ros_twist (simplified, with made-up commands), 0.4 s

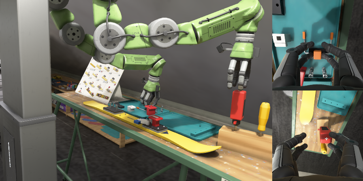R 474 -465 1110, -2 2 -100, 96 27 -1, 61, tips 18 -38 146, 18 39 146, -18 39 146, -18 -39 146. L 587 97 892, 1 21 -98, 100 -1 0, 19, tips 18 17 146, 18 -17 147, -18 -20 146, -18 20 146. Base. Camera -359 -856 1249, 65 73 -20, 75 -66 4

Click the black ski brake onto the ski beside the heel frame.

right_twist: {linear: {x: 0.000, y: 0.000, z: 0.000}, angular: {x: 0.00, y: 0.00, z: 0.00}}
right_gripper: {position: 0.061}
right_thumb: {thumb_x: 0.000, thumb_y: 0.000, thumb_z: 0.000}
right_index: {index_x: 0.000, index_y: 0.000, index_z: 0.000}
right_middle: {middle_x: 0.000, middle_y: 0.000, middle_z: 0.000}
right_ring: {ring_x: 0.000, ring_y: 0.000, ring_z: 0.000}
left_twist: {linear: {x: 0.000, y: 0.000, z: 0.000}, angular: {x: 0.00, y: 0.00, z: 0.00}}
left_gripper: {position: 0.006}
left_thumb: {thumb_x: 0.000, thumb_y: -0.013, thumb_z: 0.000}
left_index: {index_x: 0.000, index_y: 0.014, index_z: 0.000}
left_middle: {middle_x: 0.000, middle_y: -0.002, middle_z: 0.001}
left_ring: {ring_x: 0.000, ring_y: 0.008, ring_z: 0.000}
cmd_vel: {linear: {x: 0.000, y: 0.000}, angular: {z: 0.000}}
